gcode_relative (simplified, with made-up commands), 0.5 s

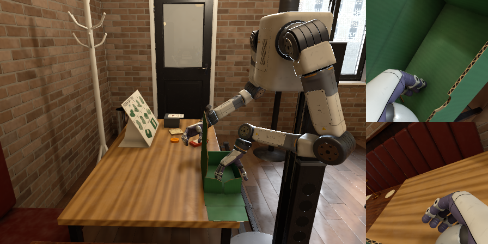R 393 -138 921, 0 92 -39, 100 0 0, 46, tips 15 16 124, 21 77 126, 4 77 125, -13 77 122, -27 80 109. L 223 74 829, -19 28 -94, -96 15 24, 96, tips 15 12 123, 21 -106 124, 4 -106 125, -13 -107 122, -28 -104 102. Base. Camera 418 993 1413, 2 -94 -33, -100 -2 0

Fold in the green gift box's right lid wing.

T1 G91 G1 X-44.6 Y7.7 Z0.1 A0.0 B0.0 C0.0 S47.1
